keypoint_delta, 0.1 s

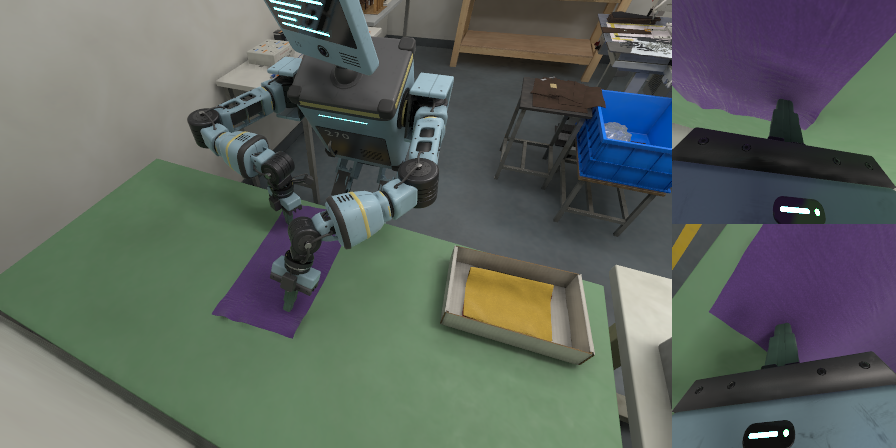R -190 738 706, -1 100 -1, 65 0 -76, 0. L -160 734 398, -28 89 -37, 91 12 -41, 0. Base. Camera 751, -4 73 68, 100 5 0

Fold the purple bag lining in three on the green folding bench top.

R505503501500500503499500502 L495504501497498499498498500
